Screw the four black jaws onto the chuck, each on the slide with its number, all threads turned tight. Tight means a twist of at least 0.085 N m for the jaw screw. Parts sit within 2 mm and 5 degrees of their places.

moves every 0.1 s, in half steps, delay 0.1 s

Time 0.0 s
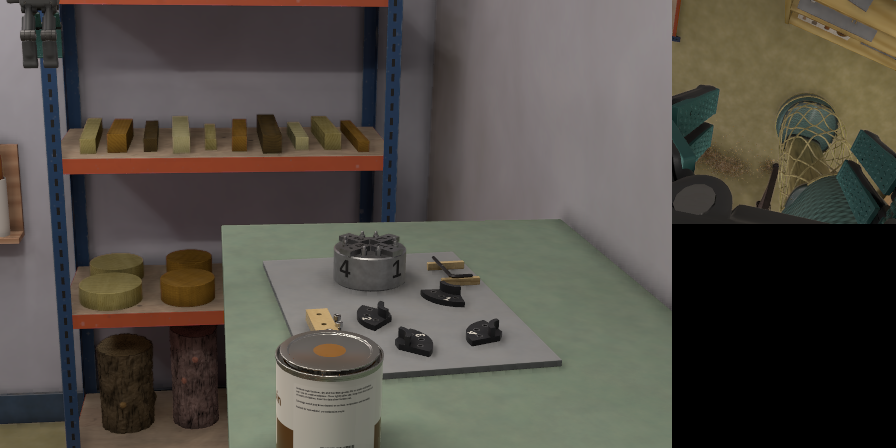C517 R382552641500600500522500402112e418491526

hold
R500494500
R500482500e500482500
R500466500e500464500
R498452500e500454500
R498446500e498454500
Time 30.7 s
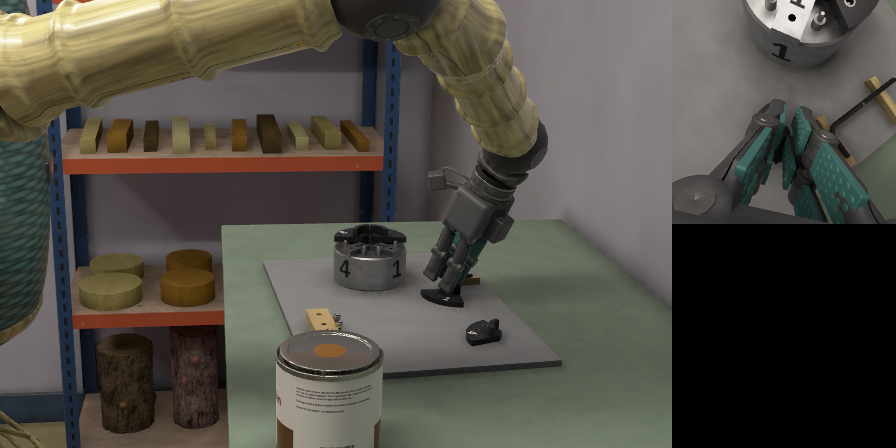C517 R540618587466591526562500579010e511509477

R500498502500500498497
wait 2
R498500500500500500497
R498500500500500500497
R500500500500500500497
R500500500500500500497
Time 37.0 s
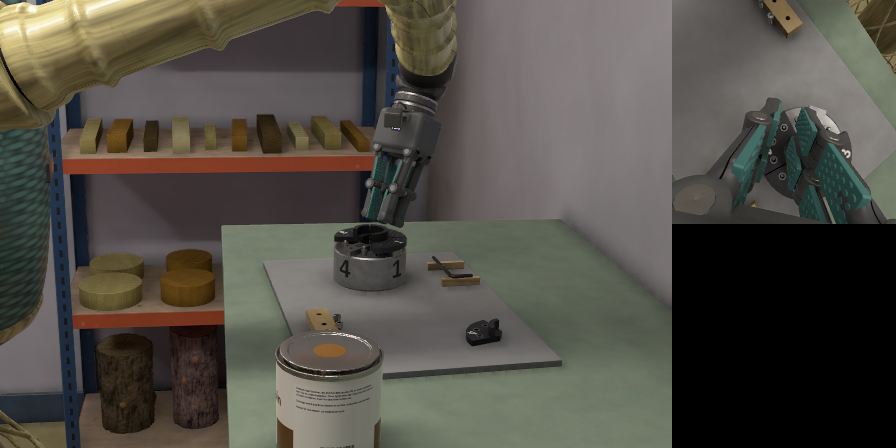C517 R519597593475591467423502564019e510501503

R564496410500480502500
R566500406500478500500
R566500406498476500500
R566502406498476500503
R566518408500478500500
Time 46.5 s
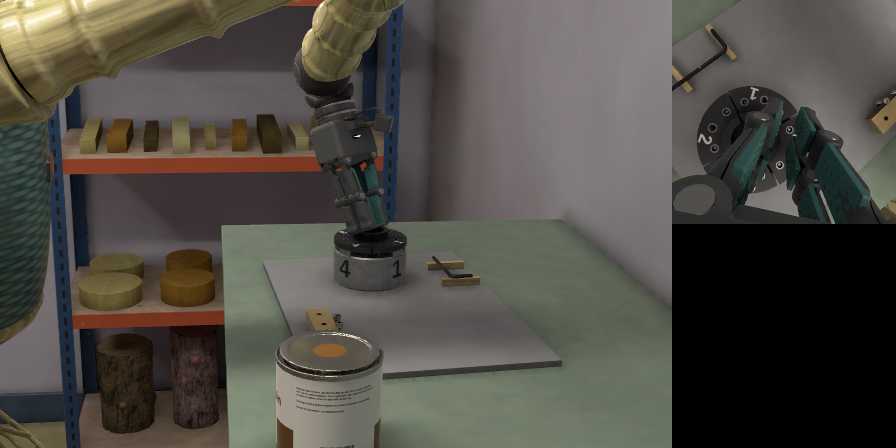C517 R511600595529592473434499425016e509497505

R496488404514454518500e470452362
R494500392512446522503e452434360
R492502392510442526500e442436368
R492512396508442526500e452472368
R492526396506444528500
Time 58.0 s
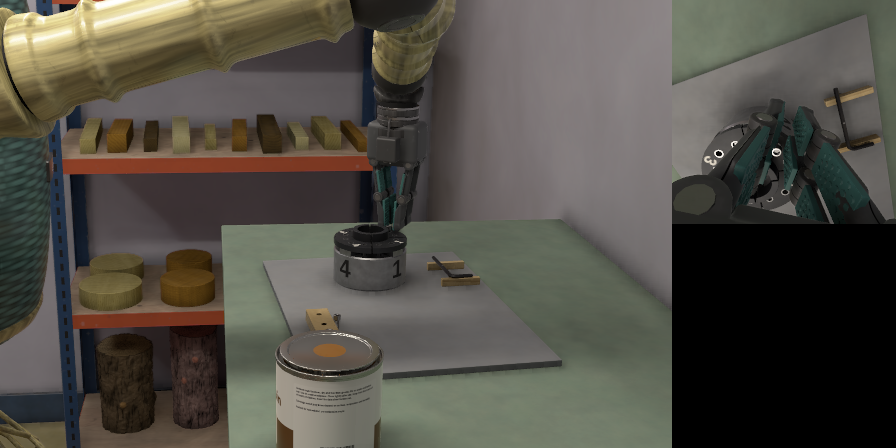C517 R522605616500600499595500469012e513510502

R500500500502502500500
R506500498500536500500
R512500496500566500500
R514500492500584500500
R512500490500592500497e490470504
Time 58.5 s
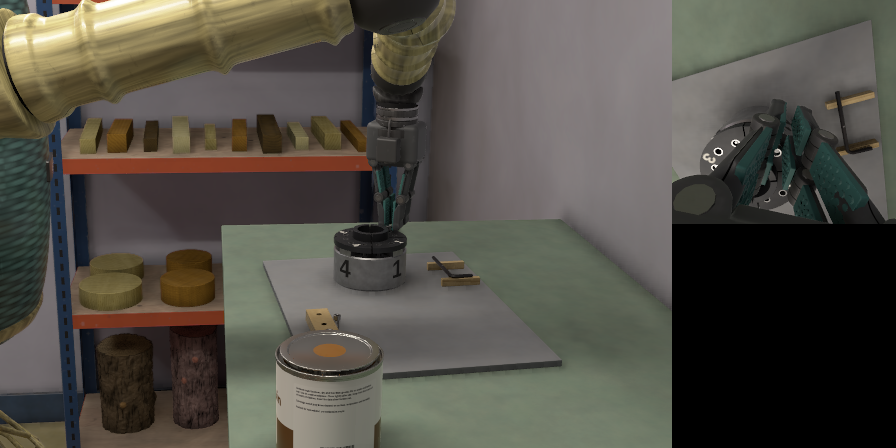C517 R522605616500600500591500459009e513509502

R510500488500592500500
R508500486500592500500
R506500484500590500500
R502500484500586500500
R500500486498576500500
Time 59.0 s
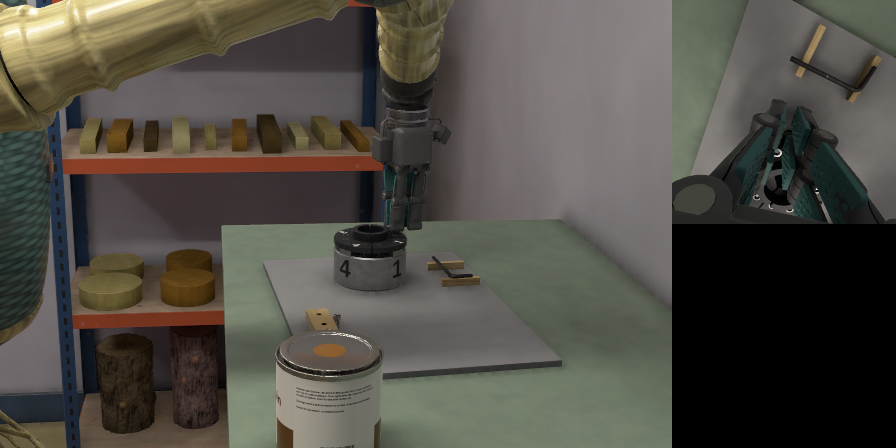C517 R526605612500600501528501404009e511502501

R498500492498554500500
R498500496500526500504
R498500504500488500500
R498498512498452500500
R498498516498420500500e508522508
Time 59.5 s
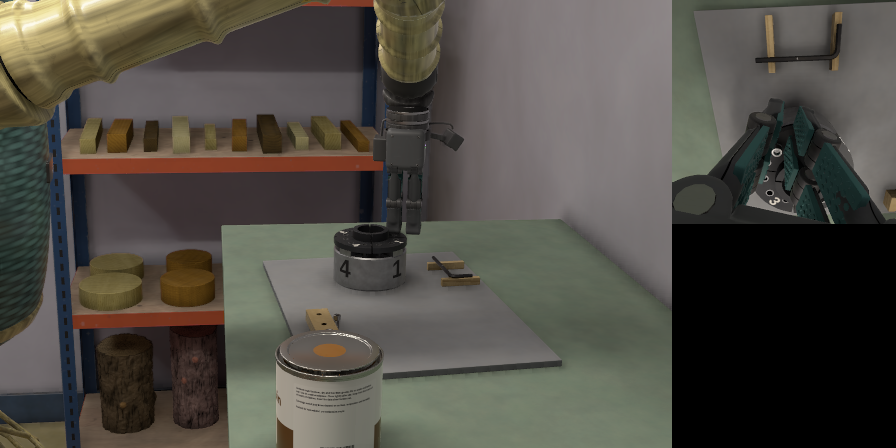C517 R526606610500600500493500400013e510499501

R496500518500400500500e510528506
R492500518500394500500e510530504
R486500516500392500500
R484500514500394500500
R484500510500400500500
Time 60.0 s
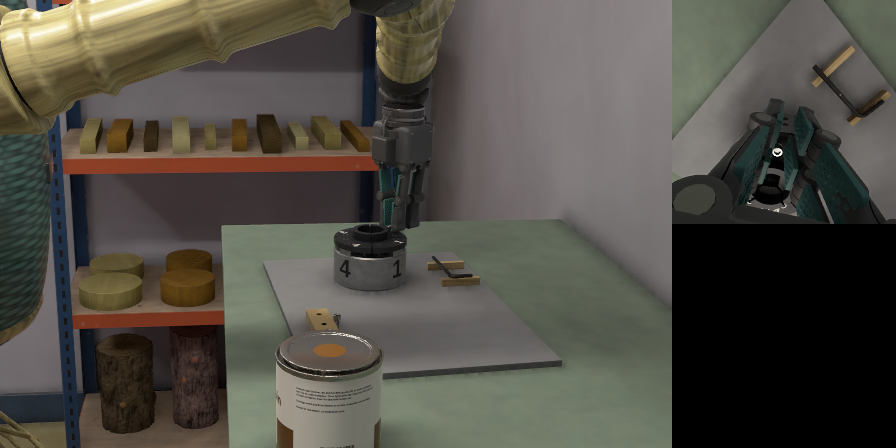C517 R524605615500600500573500431013e512506502

R486500508500420498500
R490500504500448500500
R494500502500474500500
R498500500500490500500
hold
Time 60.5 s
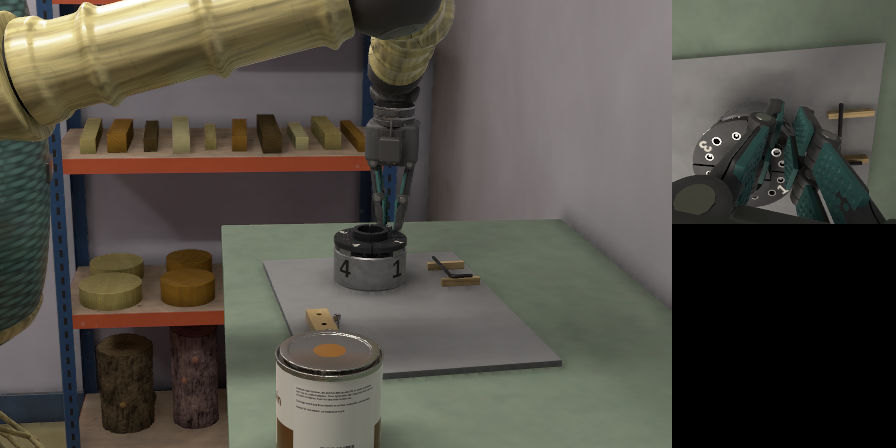C517 R521605617500600500599500487013e514511502

hold
R502500500500518500494
R506500498500540500500
R512498496500564500500
R514498494500582500500
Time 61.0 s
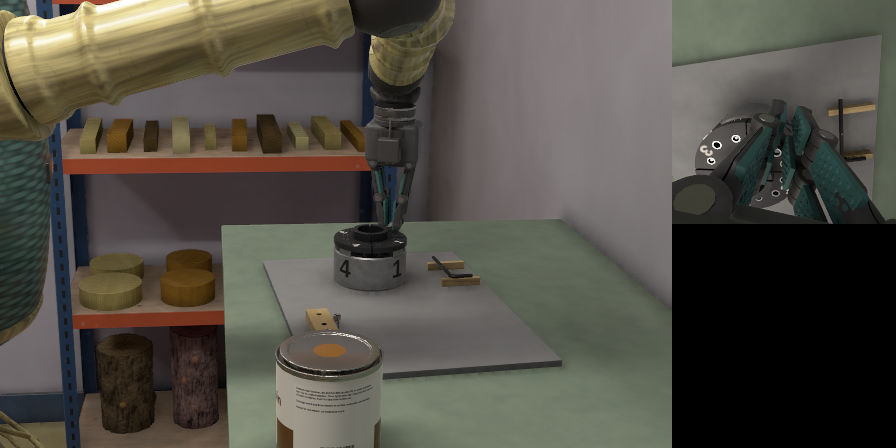C517 R521605616500600500597500474009e513510502

R514498490500590500497
R512498488500592500500e490468500
R510498486500592500500
R506498484500592500500
R504498484500586498500
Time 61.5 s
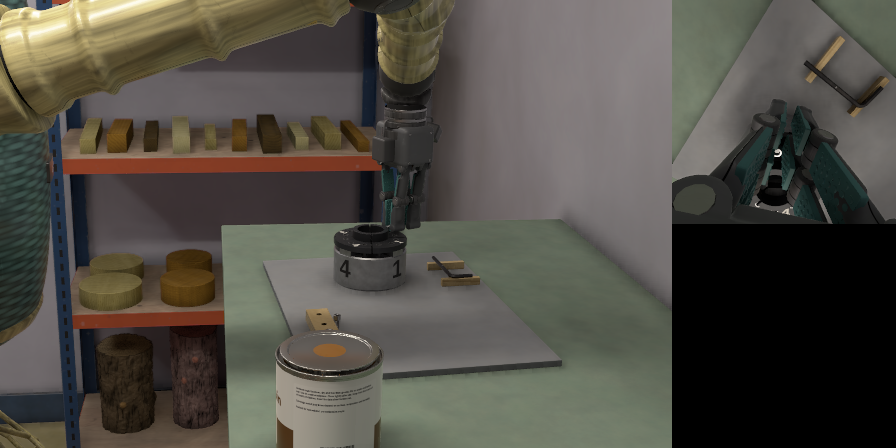C517 R525606613500600500547500412009e512504502

R500498484498578500500
R498498490498558500500
R498498494500532500504
R498498502500496500500
R500498508498460500500
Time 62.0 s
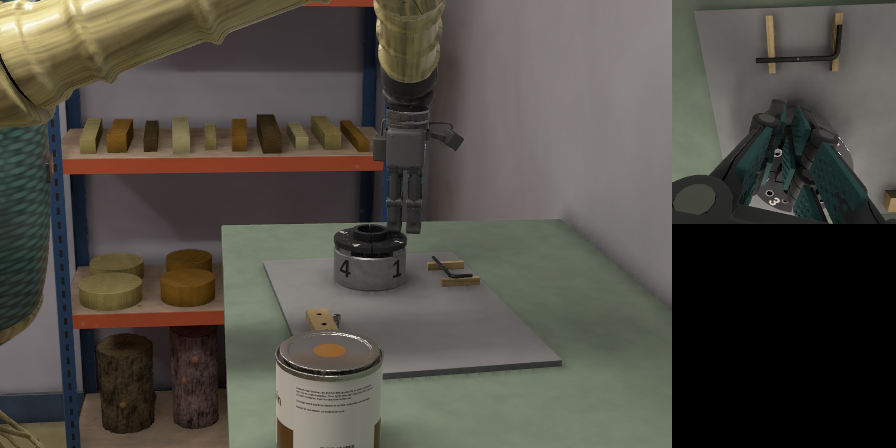C517 R526606610500600500488500401013e510498501

R498500516498426500500
R496502520500402500500e510528506
R492502518500394500500
R488500516500392500500
R486498514500394500500
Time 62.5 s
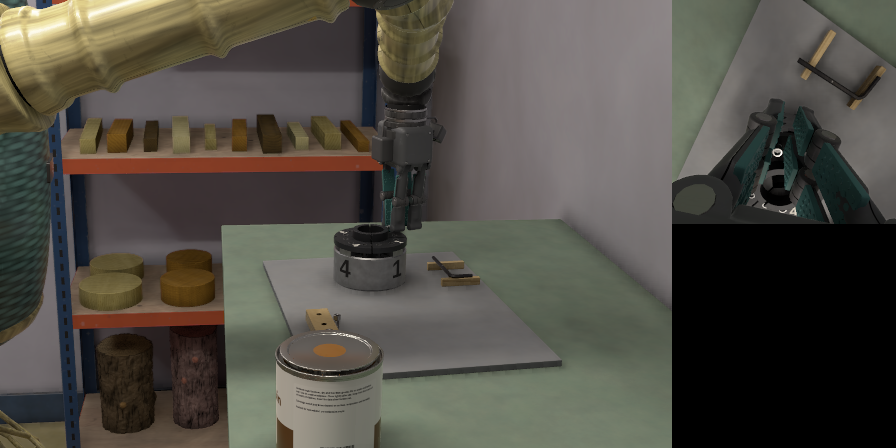C517 R525606614500600500554500416013e512504502

R484500510500398500500
R484500508500416498500
R488500504500442500494
R494500502500478500500
R502500498500516500500
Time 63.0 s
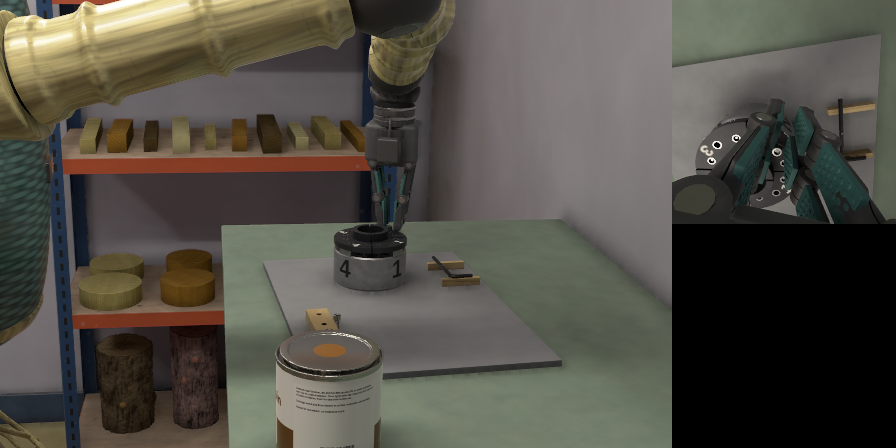C517 R521605616500600500598500482013e514511502

R508500496500550500500
R514498494500576500500
R514498492500588500500
R514498490500592500500e490468502
R512498488500592500500
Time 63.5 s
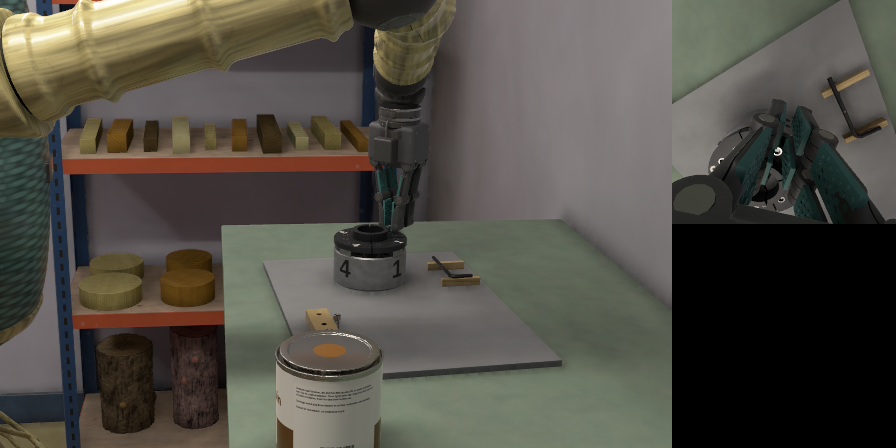C517 R523605615500600500579500438009e513508502

R508498486500592500500
R506498484500590500500
R504498484500584500500
R502498488498566500500
R500498492498544500505
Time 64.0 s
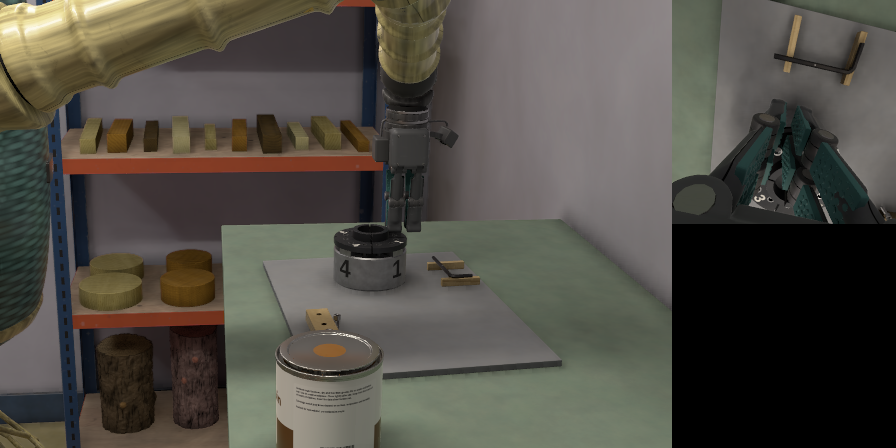C517 R525606611500600501507501400009e510501501

R500498498500510500503
R500498506500474500500
R498500512498438500500
R496500518498410498500e508524508
R494500520500396498500e510528506
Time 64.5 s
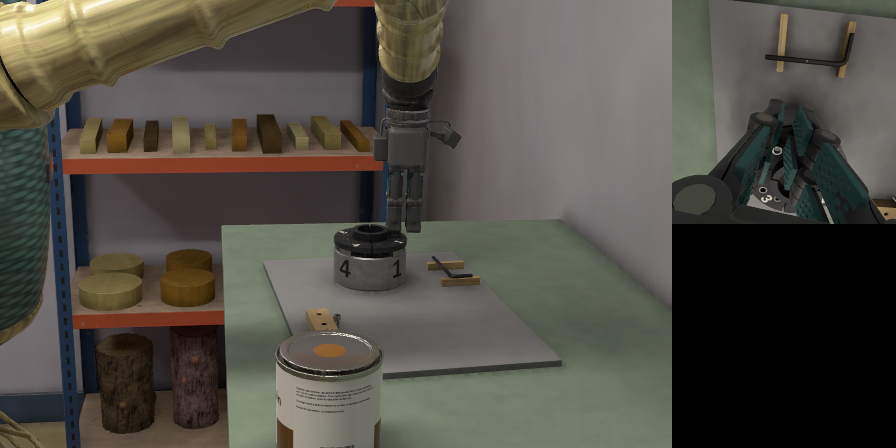C517 R525605611500600500511500401012e511501501

R488500518500394500500e510530504
R486500514500394500500
R484500512500396500500
R484500510500406500500
R486502506498430500500
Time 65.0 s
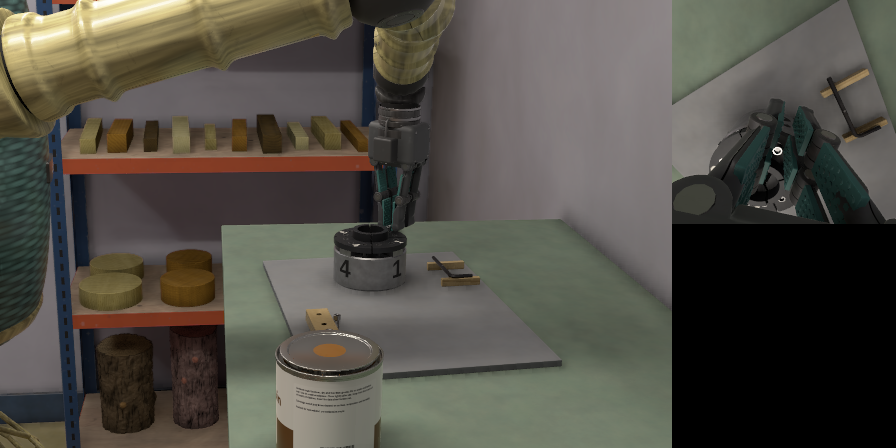C517 R523605616500600500588500453012e513509502

R492500502500462500495
R500500500500502500500
R508500498500536500500
R512500496500566500500
R514500492500586500500
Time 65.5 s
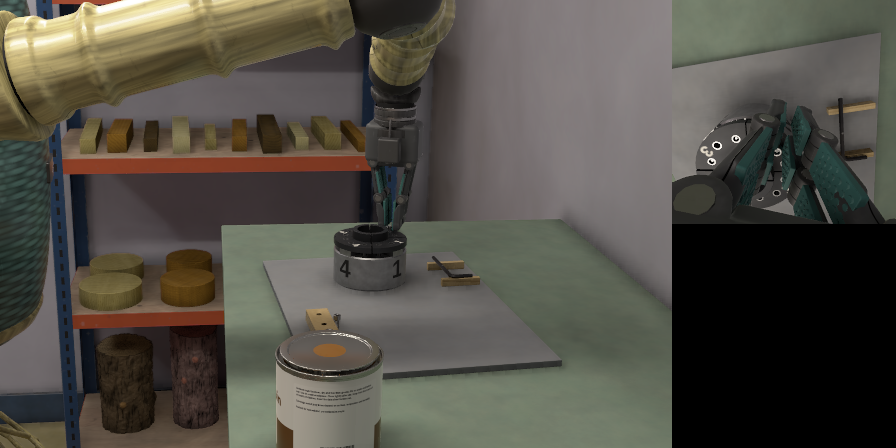C517 R522605616500600500596500472009e514511502

R514500490500592500497
R512500486500592500500e490468500
R508500484500592498500e488464500
R504498484500592498500
R502500484500586500500
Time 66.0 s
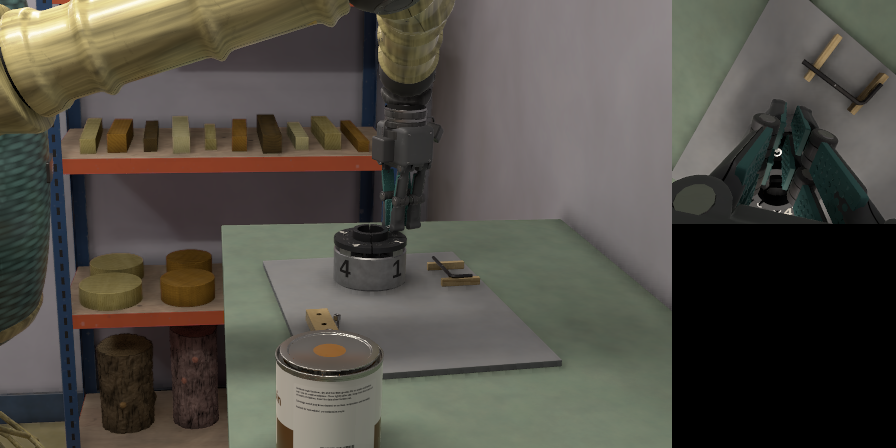C517 R525605613500600501544501410009e511504501

R500500486498574500500
R498500490498554500500
R498500496500526500504
R498500502500488500500
R498500510498452500500
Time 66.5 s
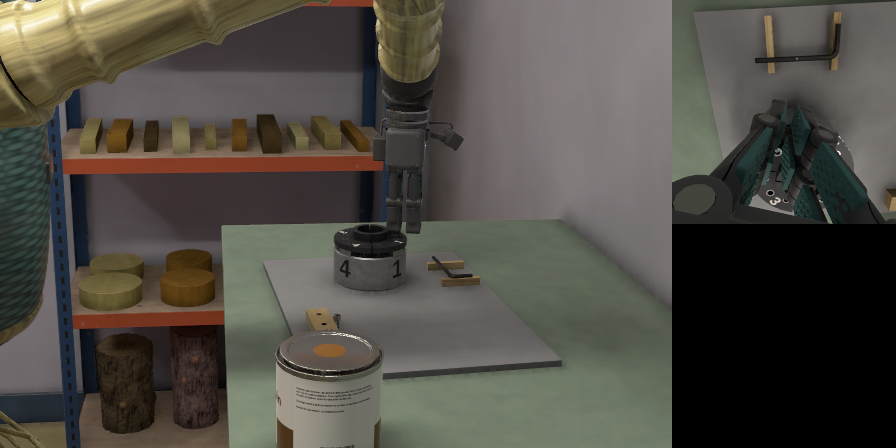C517 R526605610500600500488500401009e510499501

R496500516498420500500
R492500520500398500500
R490500520500390500500e510528504
R486500516500390500500
R482500514500392500500
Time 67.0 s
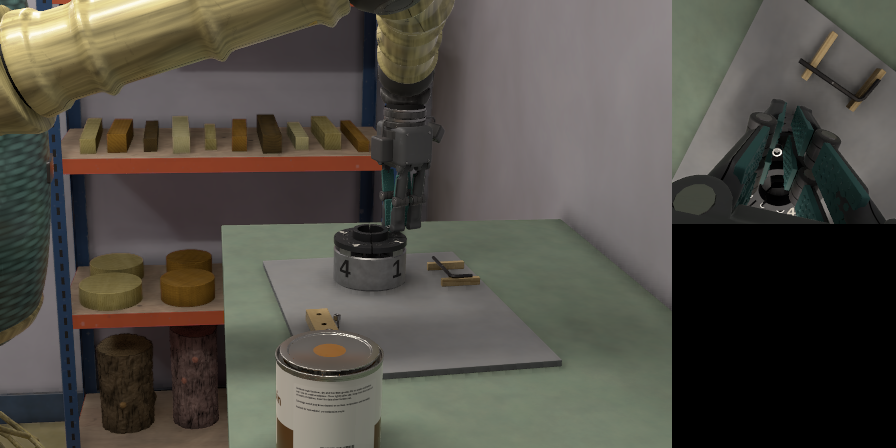C517 R525605614501600500557499418012e512505502

R482500510500398502500
R486500506500420502500
R490500502500446502500
R494500500500472500500
R498500500500490500500
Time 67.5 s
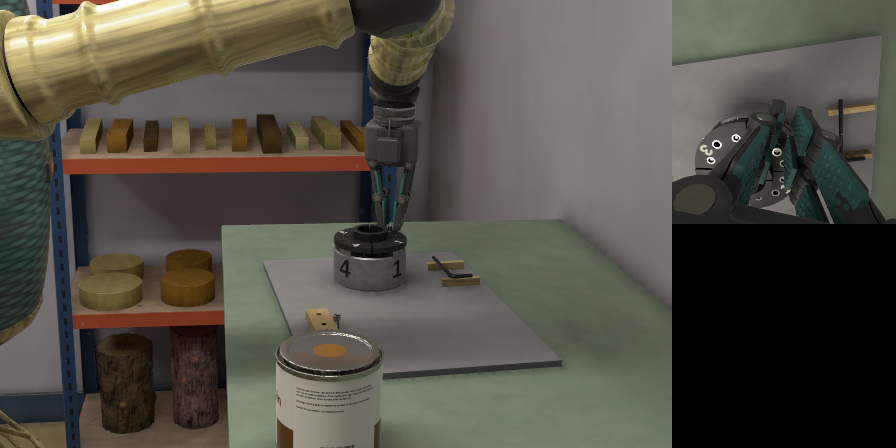C517 R521605616500600500599500483012e514511502

hold
hold
R502500500500518500494
R506500498500538500500
R510500496500562500500
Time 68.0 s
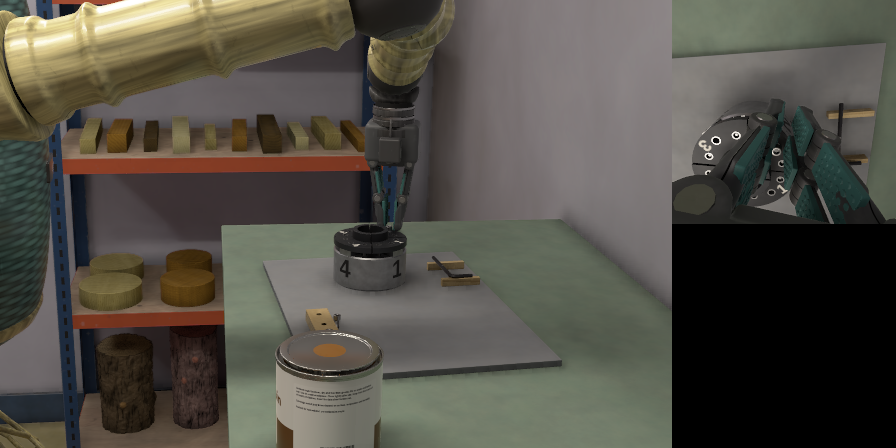C517 R521605616500600500598500483010e514511502

R514500492500582500500
R514500490502592500500
R512500486500594500500
R510500486500592500500e490468500
R506500484500590500500
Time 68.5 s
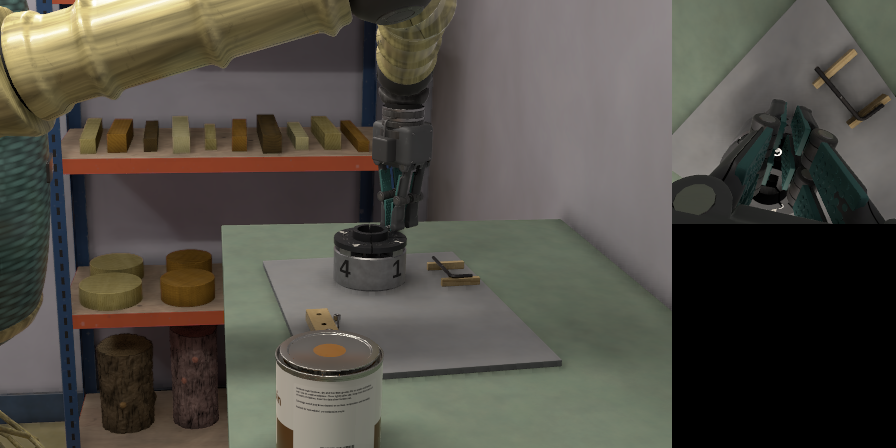C517 R524605614500600500561500421009e512507501

R504500484500586500500
R500500486498578500500
R498500490498558500500
R498500494498532498504
R498500500500496500500
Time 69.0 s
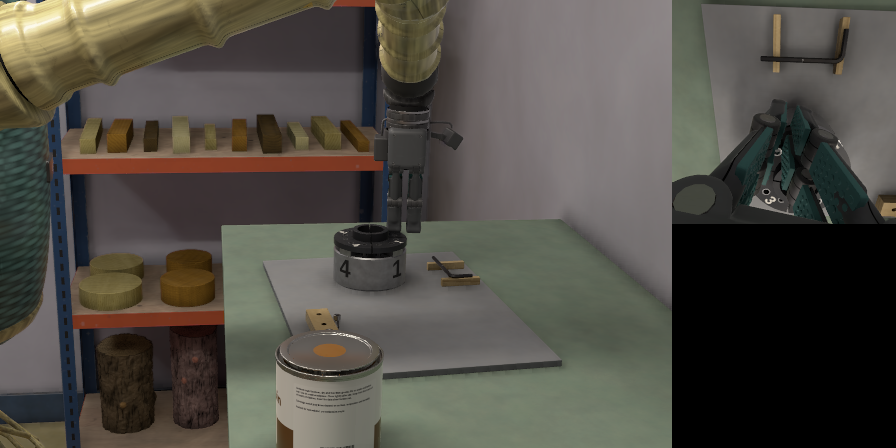C517 R526605610500600500493500400008e510500501

R498500508500460500500
R500500516498426500500
R498500520498402500500
R492500520500394500500e510530506
R488500516500392500500e508526504
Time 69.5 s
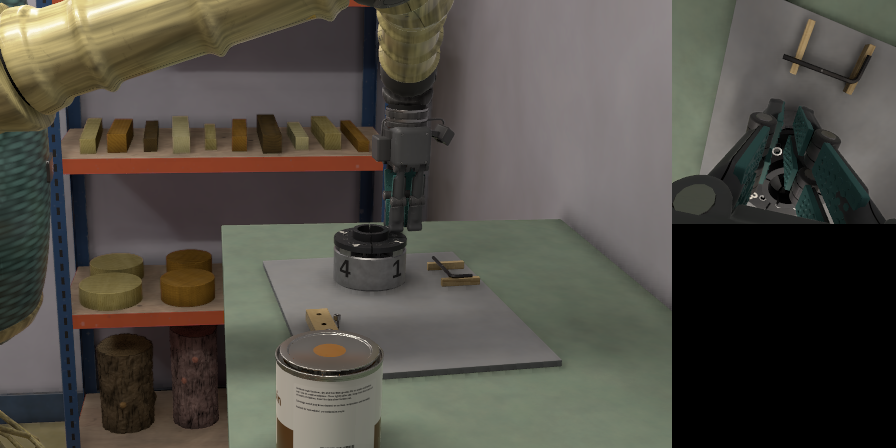C517 R525605613500600500536500407013e512504501

R484500514500394500500e508526502
R484502512500398500500e508526500
R486500508500416498500
R488500504500442500495
R494498500500478500500
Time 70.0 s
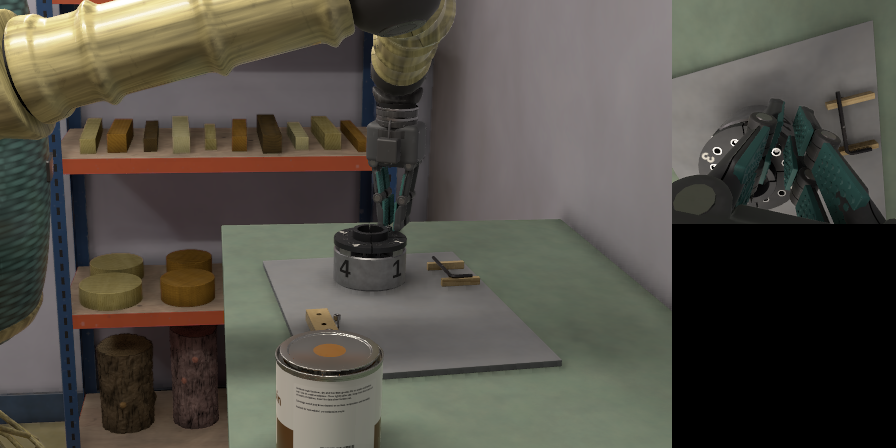C517 R522606616500600500596500473013e514511502

R502500498500516500500
R508500496500550500500
R512500494500576500497
R514500490500590500500
R512500488500594500500
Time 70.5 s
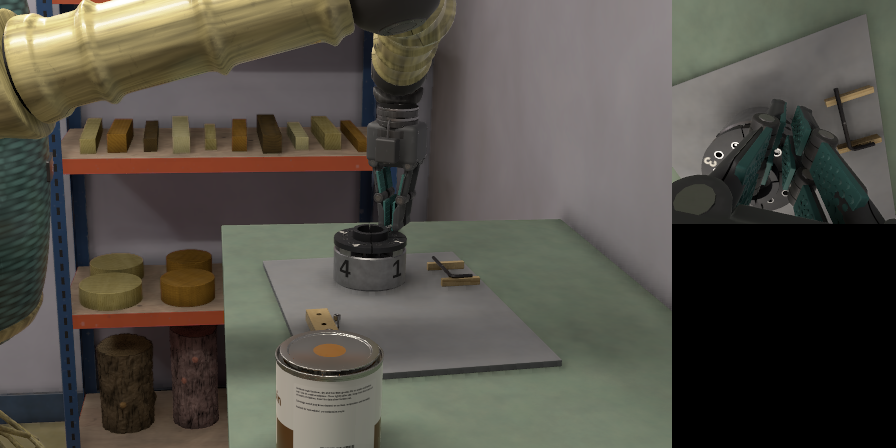C517 R523606616500600500588500453009e513509502

R510500486500594500500
R508500484500594500500e488466498
R504500484500590500500e488466500
R502498484498582500500
R498498488498566500500
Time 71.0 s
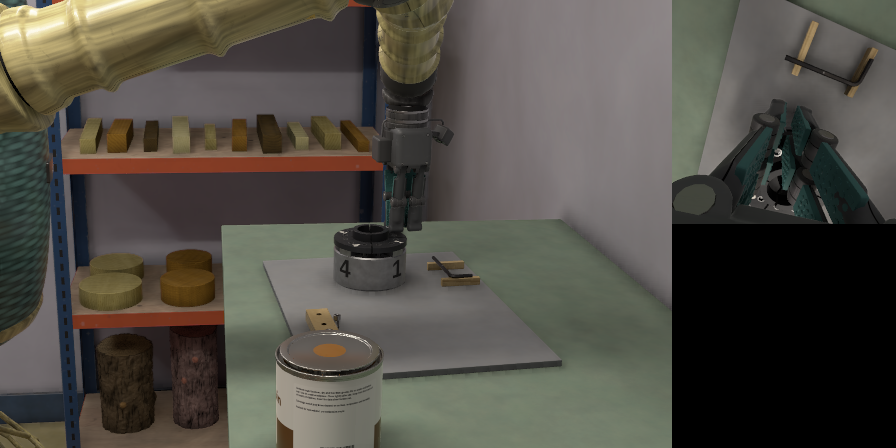C517 R526606612500600501522501402009e511502501

R498498492500544500505
R498498498500510500503
R498498506498474500500
R500500512498438500500
R498502518500410500500
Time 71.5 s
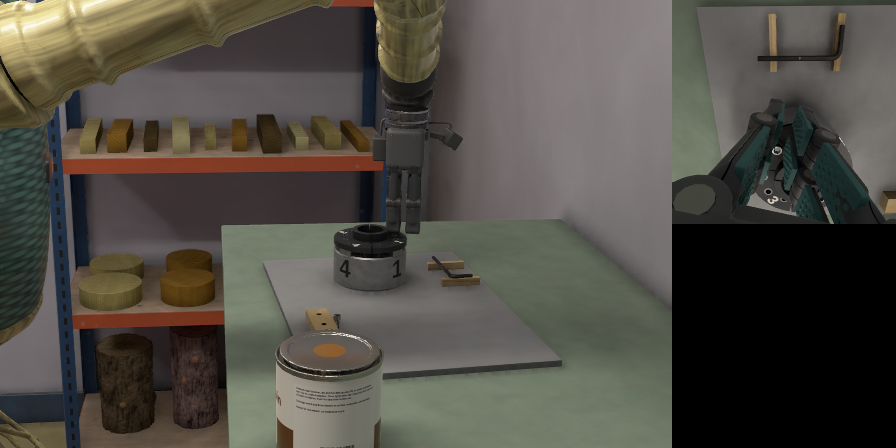C517 R525605611500600500497500400012e510500501

R494500518500396500500
R490500518500392500500
R486498516500394500500e506520506
R484500514500396500500e506520504
R484500510500406498500
